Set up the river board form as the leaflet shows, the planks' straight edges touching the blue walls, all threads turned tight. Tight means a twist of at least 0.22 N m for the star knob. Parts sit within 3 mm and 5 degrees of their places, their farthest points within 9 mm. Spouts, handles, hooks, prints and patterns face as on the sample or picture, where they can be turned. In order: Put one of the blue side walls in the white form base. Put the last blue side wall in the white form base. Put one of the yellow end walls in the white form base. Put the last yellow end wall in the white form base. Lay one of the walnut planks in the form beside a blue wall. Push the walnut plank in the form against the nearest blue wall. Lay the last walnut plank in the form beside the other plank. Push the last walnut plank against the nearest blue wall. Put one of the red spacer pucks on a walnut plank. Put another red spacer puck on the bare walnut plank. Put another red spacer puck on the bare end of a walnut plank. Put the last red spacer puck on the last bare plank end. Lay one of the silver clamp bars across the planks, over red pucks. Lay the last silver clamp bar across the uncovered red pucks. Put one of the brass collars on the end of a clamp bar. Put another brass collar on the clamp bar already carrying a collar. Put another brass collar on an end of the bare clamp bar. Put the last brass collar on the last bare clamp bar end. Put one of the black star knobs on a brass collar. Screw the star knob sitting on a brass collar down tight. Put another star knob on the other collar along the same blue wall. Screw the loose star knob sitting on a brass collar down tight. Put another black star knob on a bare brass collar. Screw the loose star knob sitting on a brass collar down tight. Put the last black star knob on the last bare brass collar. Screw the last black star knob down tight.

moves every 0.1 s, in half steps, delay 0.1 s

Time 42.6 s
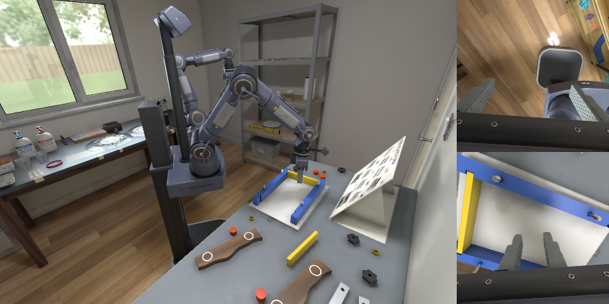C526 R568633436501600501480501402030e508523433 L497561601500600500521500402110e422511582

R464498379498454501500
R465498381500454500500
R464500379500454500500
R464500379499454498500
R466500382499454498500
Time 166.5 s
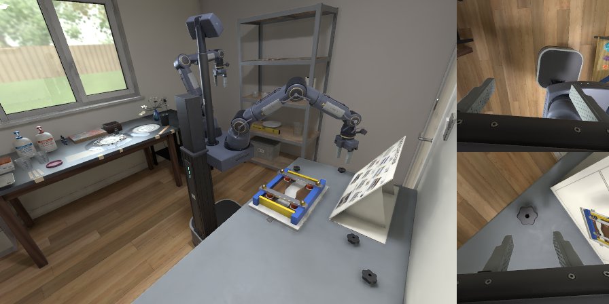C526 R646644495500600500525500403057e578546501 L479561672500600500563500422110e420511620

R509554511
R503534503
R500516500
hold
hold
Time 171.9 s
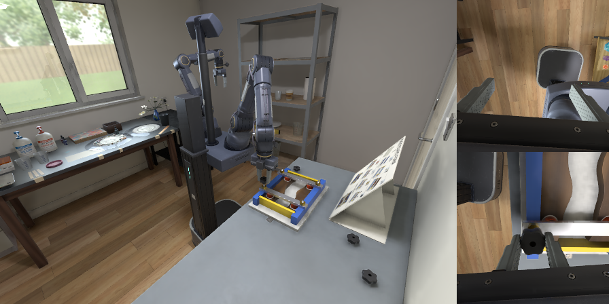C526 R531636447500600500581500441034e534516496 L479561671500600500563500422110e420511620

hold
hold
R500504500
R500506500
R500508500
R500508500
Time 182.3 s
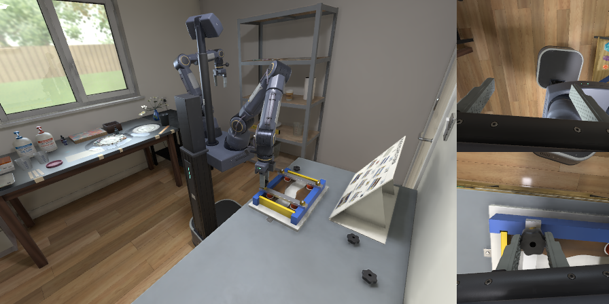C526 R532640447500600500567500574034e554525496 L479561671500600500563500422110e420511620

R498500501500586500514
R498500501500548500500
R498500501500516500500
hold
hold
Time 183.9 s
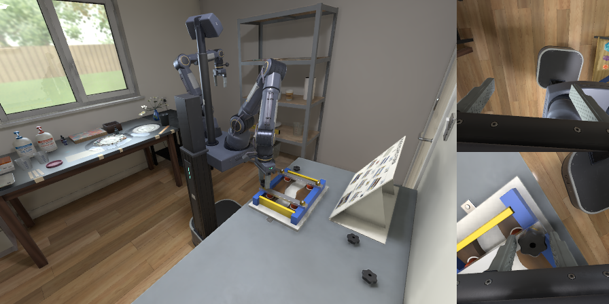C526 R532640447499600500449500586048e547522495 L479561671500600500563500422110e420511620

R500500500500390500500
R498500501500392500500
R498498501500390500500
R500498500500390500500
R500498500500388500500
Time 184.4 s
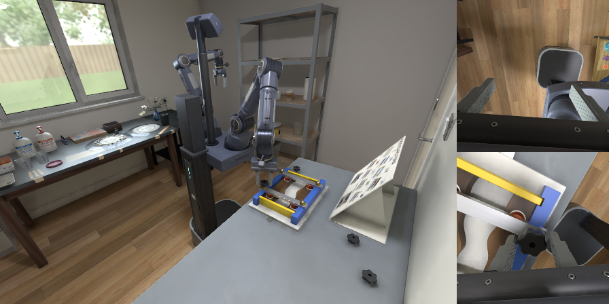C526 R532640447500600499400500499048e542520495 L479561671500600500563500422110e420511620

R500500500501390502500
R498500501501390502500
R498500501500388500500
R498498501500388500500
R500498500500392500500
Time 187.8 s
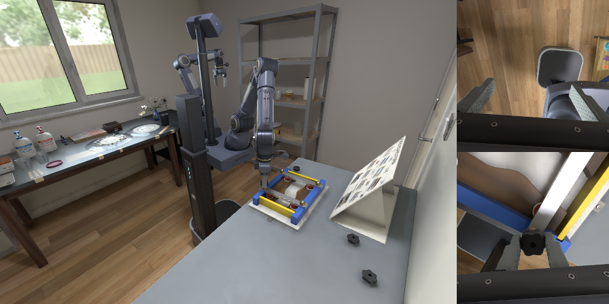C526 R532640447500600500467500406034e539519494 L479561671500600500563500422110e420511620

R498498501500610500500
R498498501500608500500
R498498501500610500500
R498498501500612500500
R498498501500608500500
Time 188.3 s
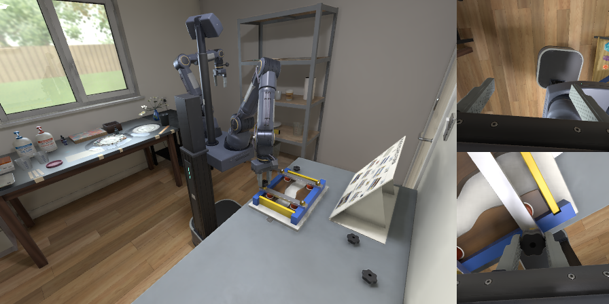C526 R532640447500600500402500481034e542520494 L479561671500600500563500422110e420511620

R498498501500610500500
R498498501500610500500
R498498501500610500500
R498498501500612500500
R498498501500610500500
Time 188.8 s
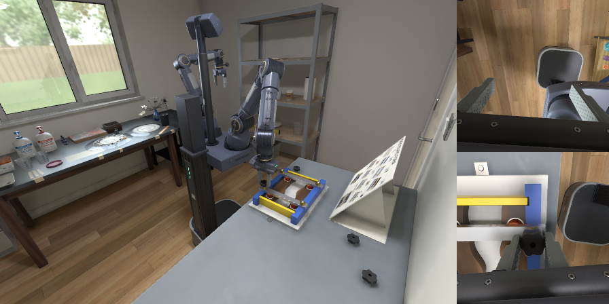C526 R532640447500600500435500576034e546521495 L479561671500600500563500422110e420511620

R497498503500608500500
R497498503500610500500
R497498503500610500500e515508503
R497498503500612500500
R498498501500612500500
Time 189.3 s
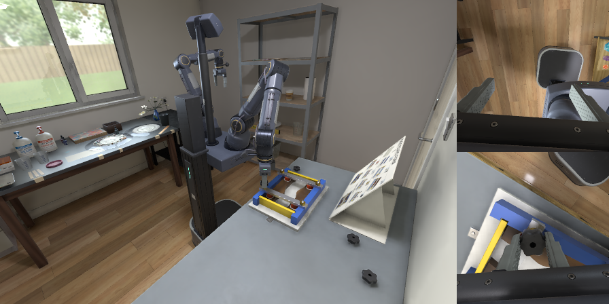C526 R532640447500600500542500591034e551524496 L479561671500600500563500422110e420511620

R498498501500608500500
R498498501500600500500
R498498501500584500514
R498498501500550500500
hold
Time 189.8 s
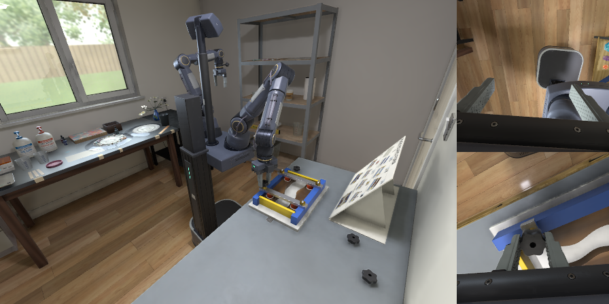C526 R532640447500600500591500542034e558527497 L479561671500600500563500422110e420511620

R497498503500502500500
hold
hold
R500500500
hold
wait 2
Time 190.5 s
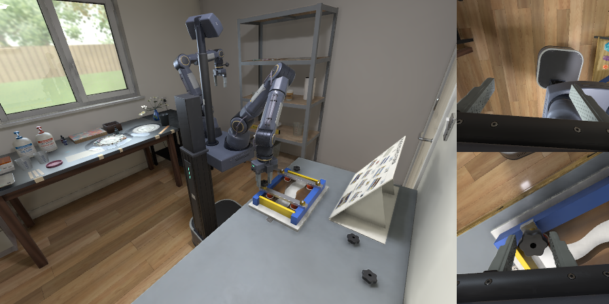C526 R531640447500600500591500541048e558527497 L479561671500600500563500422110e420511620

hold
R500498500500468500500
R500498500500432500500
R497500500500410500500
R497500500500396500500
R498498501500390500500
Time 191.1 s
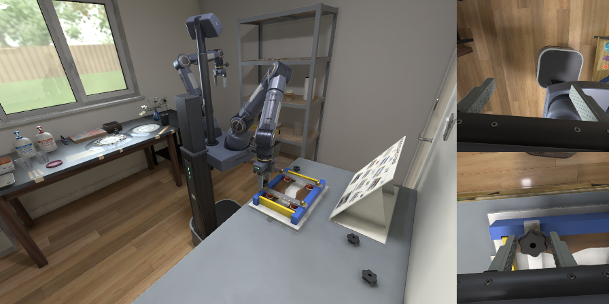C526 R531640447500600500549500587048e553525496 L479561671500600500563500422110e420511620

R498498501500390500500
R498498501500390500500
R500500500500388500500
R500500500500390500500
R499498498500392500500
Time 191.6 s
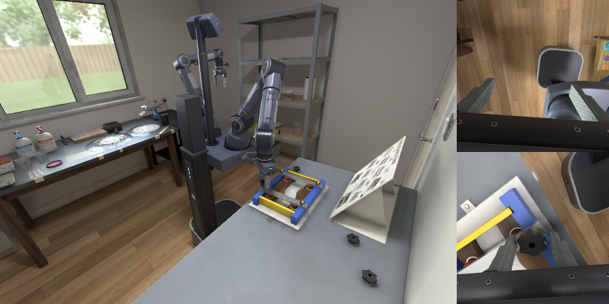C526 R531640447500600500449500586048e547522495 L479561671500600500563500422110e420511620

R498498501500390500500
R500500500500392500500
R500500500500390500500
R500498500500390500500
R498498501500390500500
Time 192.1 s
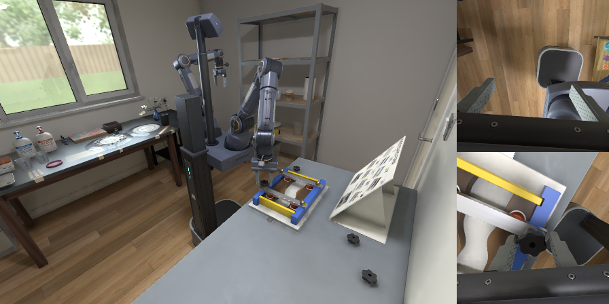C526 R532640447500600499400500499048e542520494 L479561671500600500563500422110e420511620

R498500501500390500500
R498500501500390500500
R500498500500388500500
R500498500500390500500
R500500500500388500500
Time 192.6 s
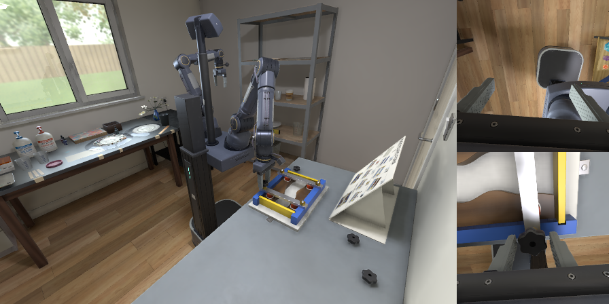C526 R532640447501600500459500409048e539519494 L479561671500600500563500422110e420511620

R498500501498390501500
R498498501498390501500
R498498501500388500500
R499500498500392500500
R500500500500402500500
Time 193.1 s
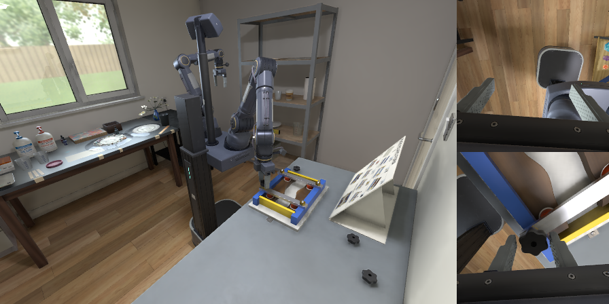C526 R531640447500600500550500413048e537518493 L479561671500600500563500422110e420511620

R500500500500420500460
R500498500500450500460
R498498501500474500460
R498498501500490500460
R498500501500498500466
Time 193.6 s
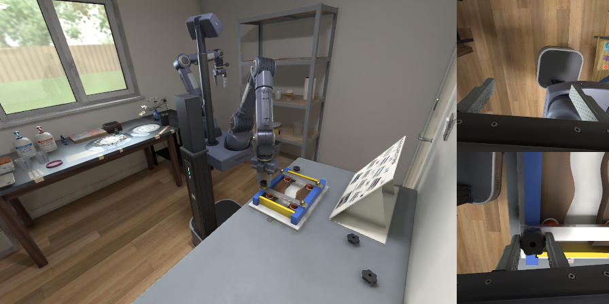C526 R532640447500600500582500442034e536518493 L479561671500600500563500422110e420511620

hold
hold
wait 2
R498500501500536500500
R498500501500574500500
R498500501500596500500
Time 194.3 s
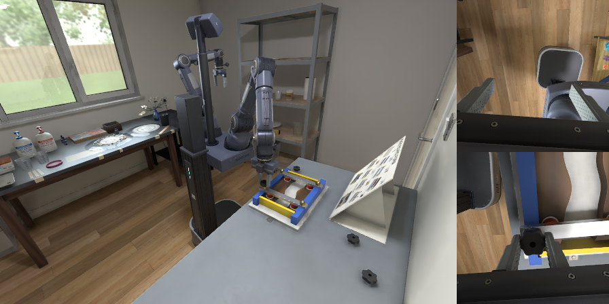C526 R532640447500600500563500422034e536518493 L479561671500600500563500422110e420511620

R498500501500604500500
R498500501500608500500e503500500
R498500501500612500500
R498500501500610500500
R498500501500612500500
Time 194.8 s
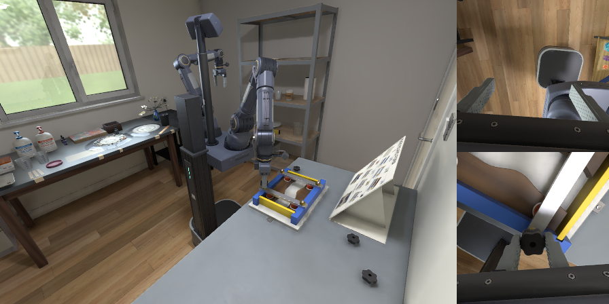C526 R532640447500600500466500406034e538519493 L479561671500600500563500422110e420511620

R498500501500610500500
R498500501500610500500
R498500501500608500500
R497500500500610500500
R497500500500608500500
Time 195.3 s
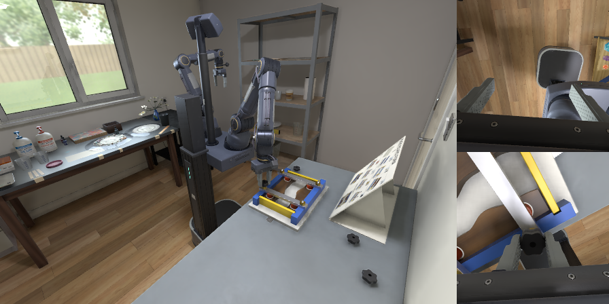C526 R532640447500600500402500481034e542520494 L479561671500600500563500422110e420511620

R497500500500610500500
R497500500500612500500
R497500500500610500500
R497500500500610500500
R497500500500610500500
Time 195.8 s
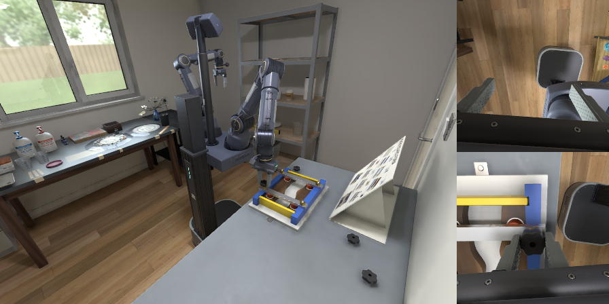C526 R532640447500600500435500576034e546521495 L479561671500600500563500422110e420511620

R497500500500608500500
R496500501500610500500
R496500501500612500500
R496500501500610500500e517510501
R497500503500610500500
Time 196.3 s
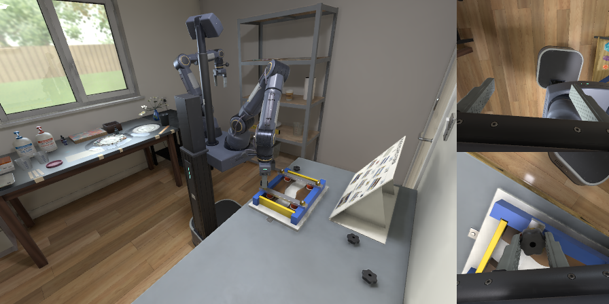C526 R532640447500600500532500595034e552524496 L479561671500600500563500422110e420511620

R497500503500608500500
R497500503500598500500
R497500503500584500514
R497500503500550500500
hold
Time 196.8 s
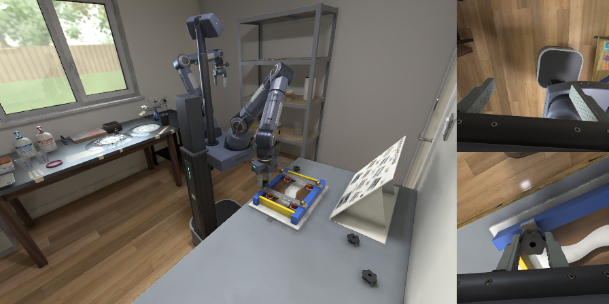C526 R532640447500600500591500542034e557527497 L479561671500600500563500422110e420511620

hold
hold
hold
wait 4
R500500497
hold
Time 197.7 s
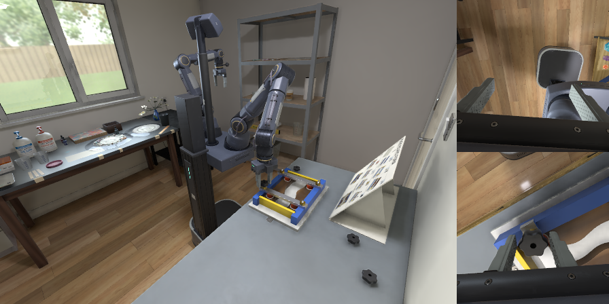C526 R531640447500600500591500541048e558528497 L479561671500600500563500422110e420511620

hold
hold
R498500501500468500500
R498500501500432500500
R498498501500410500500
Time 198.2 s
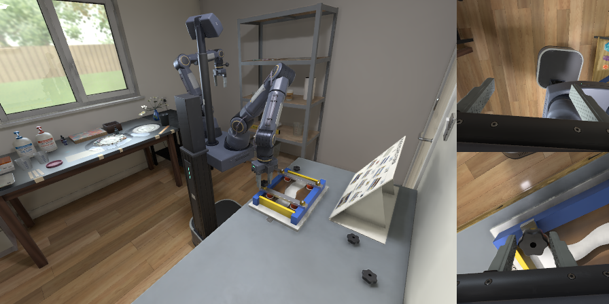C526 R532640447500600500578500562048e556526496 L479561671500600500563500422110e420511620

R498498501500396500500
R500498500500390500500
R500500500500388500500
R497500500500390500500
R497498500500390500500
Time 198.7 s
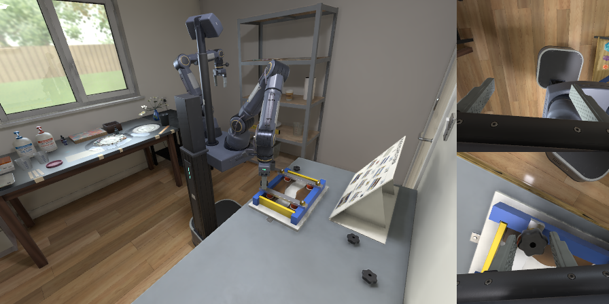C526 R532640447499600500499500600048e549523495 L479561671500600500563500422110e420511620

R500498500500390500500
R500500500500390500500
R498500501500390500500
R498498501500388500500
R498498501500388500500
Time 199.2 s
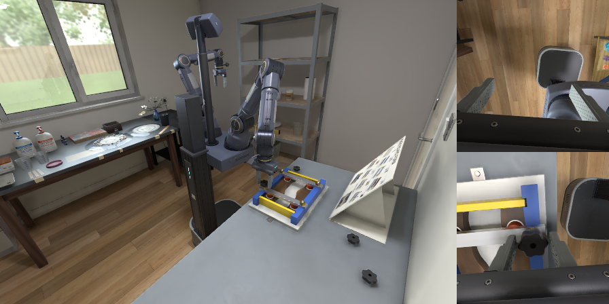C526 R531640447500600499413500549048e544521494 L479561671500600500563500422110e420511620

R500500500500392500500
R500500500500392500500
R500498500500390500500
R498498501501390502500
R498500501500390500500
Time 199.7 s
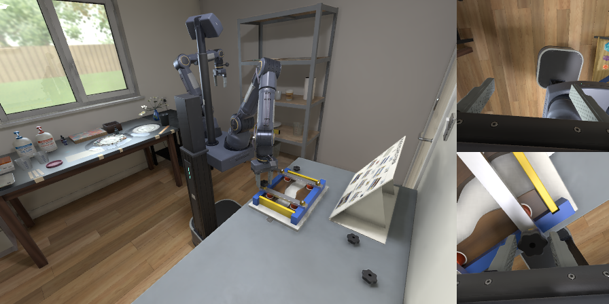C526 R532640447500600500413500450048e541520494 L479561671500600500563500422110e420511620

R500500500500388500500
R500498500500390500500
R500498500500392500500
R498500501500390500500
R498500501500390500500
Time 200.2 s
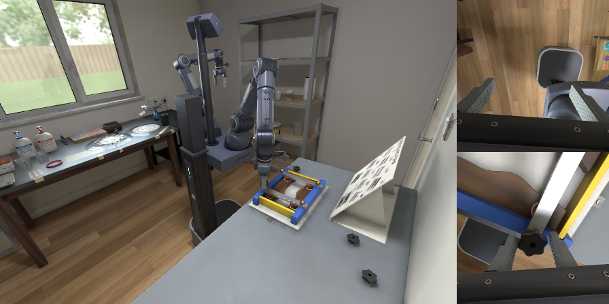C526 R532640447500600500500500400048e538519493 L479561671500600500563500422110e420511620

R498500501500390500500
R500498500500402500500
R500498500500418500460
R500500500499448498460
R497500500499474498460
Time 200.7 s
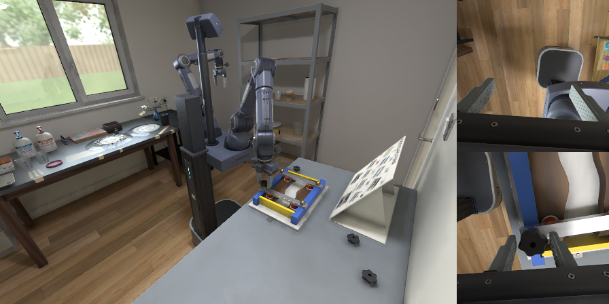C526 R532640447500600501577500436047e536519492 L479561671500600500563500422110e420511620

R498498501500490500460
hold
hold
R498498501
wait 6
R498498501500542500500
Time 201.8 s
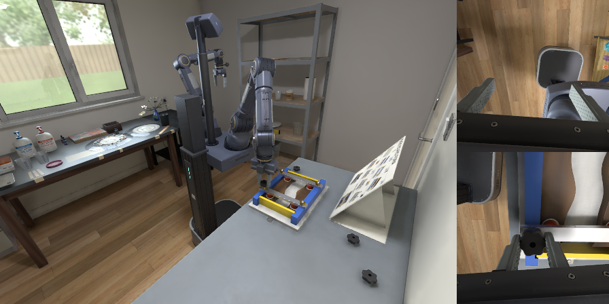C526 R532640447500600500582500442034e535519492 L479561671500600500563500422110e420511620

R498498501500584500500
R498498501500602500500
R498498501500608500500
R498498501500612500500
R498498501500608500500e504500502
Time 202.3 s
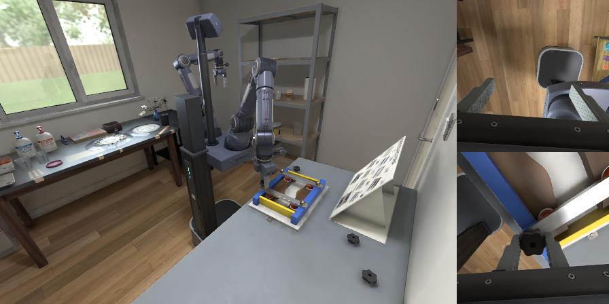C526 R531640447500600500513500401034e538519493 L479561671500600500563500422110e420511620

R498498501500610500500
R498498501500612500500
R498498501500608500500
R498498501500610500500
R498498501500612500500
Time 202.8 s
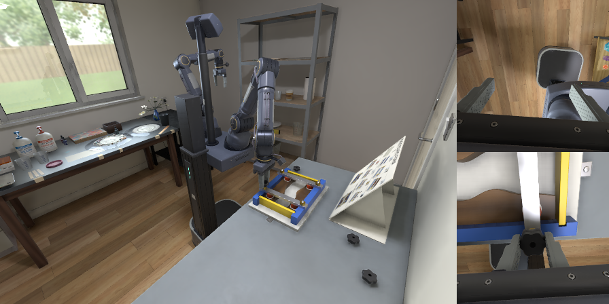C526 R532641447500600500421500438034e541520494 L479561671500600500563500422110e420511620

R497498500500612500500
R497498500500612500500
R497498500500608500500
R497498500500610500500
R497498500500610500500
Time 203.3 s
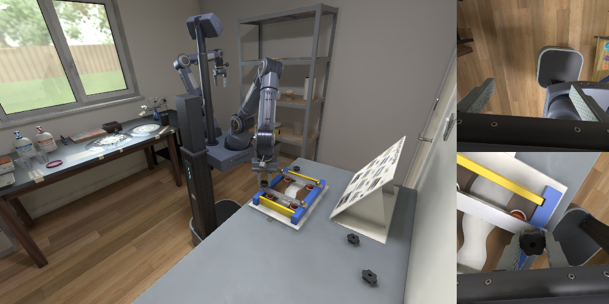C526 R532641447500600500411500546034e545521494 L479561671500600500563500422110e420511620

R497498500500612500500
R497498500500612500500
R497498500500612500500e513504502
R496498501500612500500
R496498501500608500500
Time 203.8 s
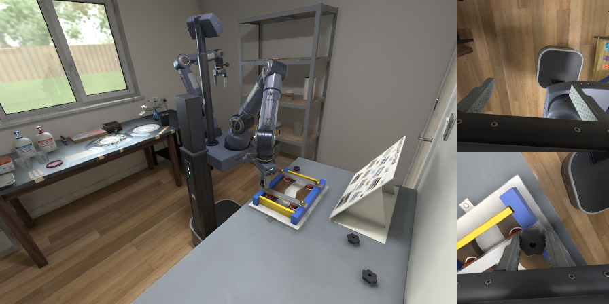C526 R532641447500600500486500599034e549523495 L479561671500600500563500422110e420511620

R496498501500608500500
R496498501500606500500
R496498501500598500500
R497498503500570500500
R497498503500542500500
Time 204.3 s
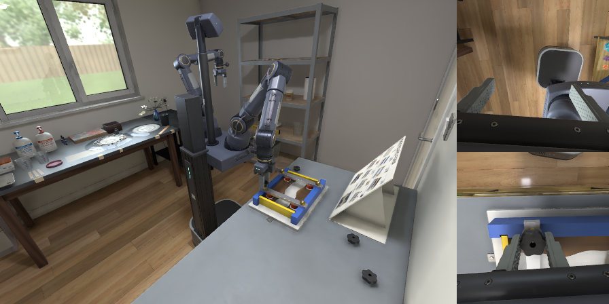C526 R532641447500600500572500570034e555526496 L479561671500600500563500422110e420511620

R497498503500522500500
hold
hold
R497498503500504500516
hold
hold
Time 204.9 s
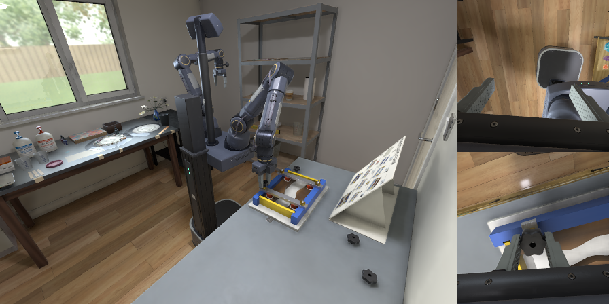C526 R532641447500600500580500560034e556526496 L479561671500600500563500422110e420511620

hold
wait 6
R500500500
hold
hold
hold
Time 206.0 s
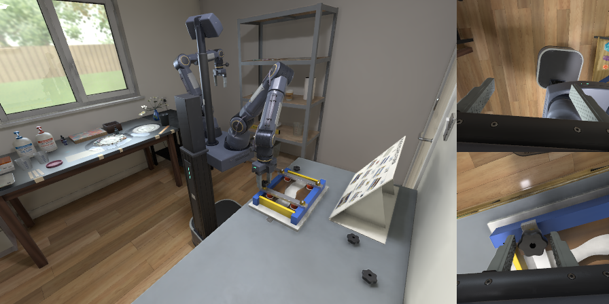C526 R532641447500600500581500559050e556526496 L479561671500600500563500422110e420511620

R500486500
R500472500
R508460504500496500500
R519458507500492500500
R540472516500486500500
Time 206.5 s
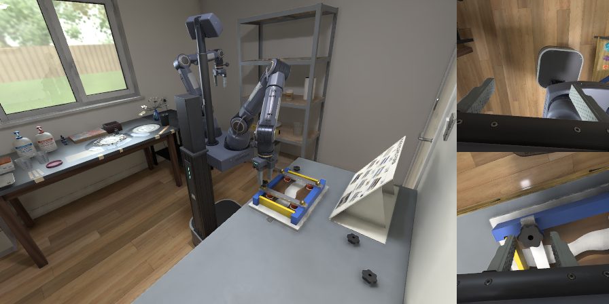C526 R534633447500600500579500562050e552521502 L479561671500600500563500422110e420511620

R559488524500478500500
R570496527500474500500
R572498526500476500500
R554498520500482500500
R533498514500488500500
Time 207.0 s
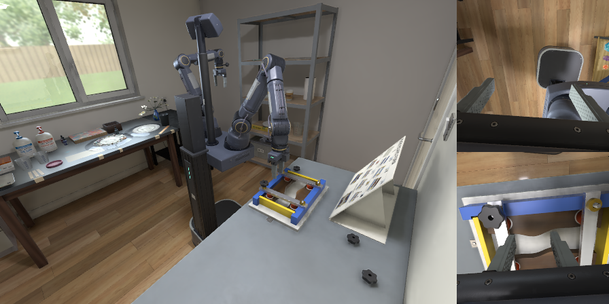C526 R551632454499600500564500577050e549517508 L479561672500600500563500422110e420511620

R514498507500494500500
hold
hold
R499500498
B496497499
B488492497
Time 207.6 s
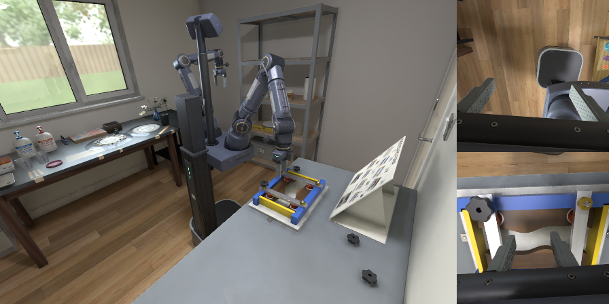C526 R553631454499600500562500578050e549517508 L479561671500600500563500422110e420511620

B479486495
B472481493
B464476491
B459472490
B453468489
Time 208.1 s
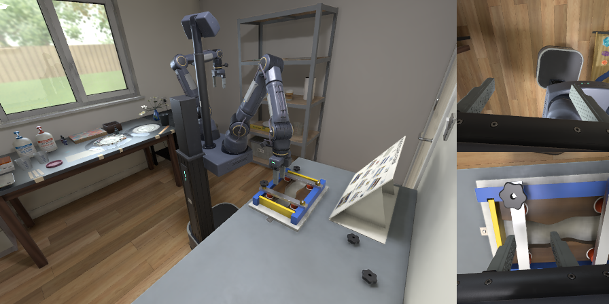C526 R545631436499600500564500577050e541517487 L476561655500600500561500421110e416511602

B449466488
B446464487
B445463486
B445463486
B446464487
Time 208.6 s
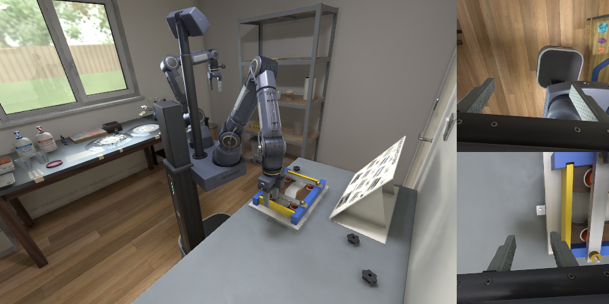C526 R526632395499600500568500573050e526517449 L470560617500600500557500418110e407511571

B447465487
B451467488
B456470489
B462474491
R501498504 B469479493
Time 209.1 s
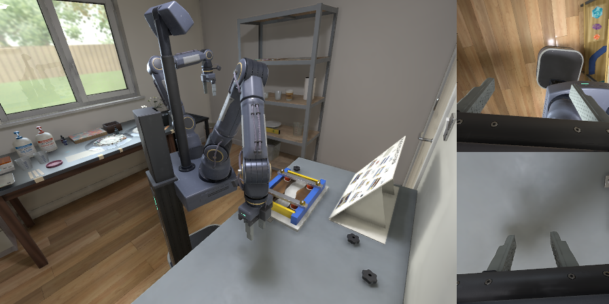C526 R510632365500600500571500570050e512517417 L463560589500600500553500415110e398511544

B476484494
B484490496
B493495498
hold
hold
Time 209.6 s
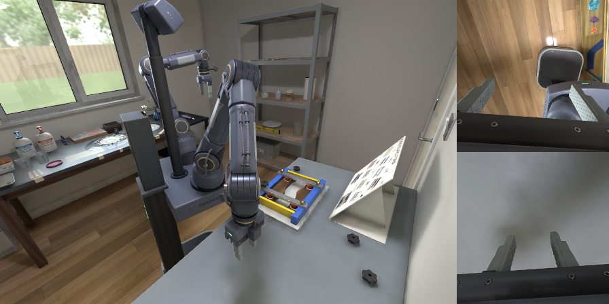C526 R504632353500600500572500569050e507517408 L460560578500600500552500415110e396511536

hold
hold
R510494502500494500508
R525488508500484500500
R548478520500468500500
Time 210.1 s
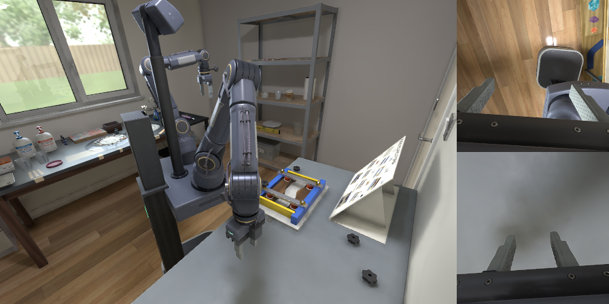C526 R506631354499600500570500571050e506516409 L460561579500600500552500415110e396511536

R567472530500452500500
R577474548502436499500
R581478562502426499500
R575482573500420500500
R564484577500422500500
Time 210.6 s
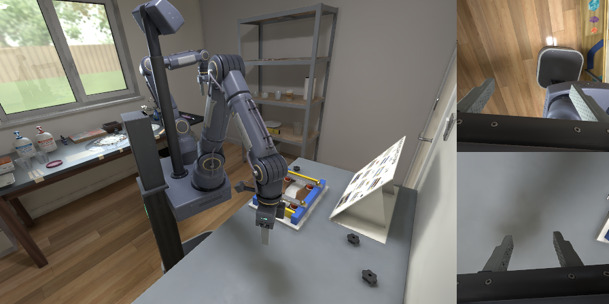C526 R525625366499600500522500598058e491511411 L460561579500600500552500415110e396511536

R561484582502420499500
R557486583502422499500
R554488586502422499500
R552488587500422500500
R549488587500422500500
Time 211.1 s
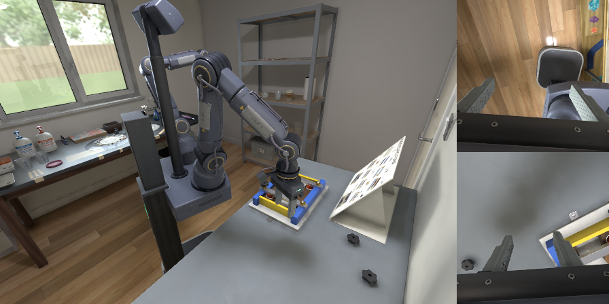C526 R542621389500600500448500585058e487510409 L460561579500600500552500415110e396511536

R549488589502420499500
R545488590502420499500
R542490590500422500500
R543490592501422502500
R543490592503422500500
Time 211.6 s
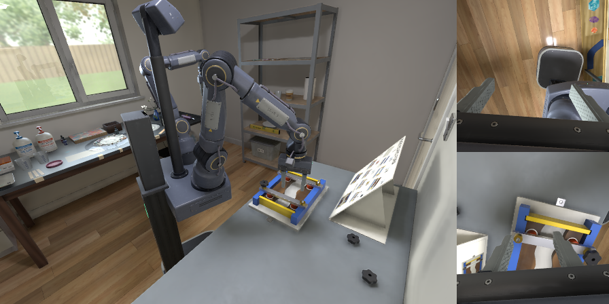C526 R555618414500600499403500525058e495510415 L460561579500600500552500415110e396511536

R540492594502422499500
R539492596502420499500
R537492594502422499500
R539492596500420500500
R536492595500420500500
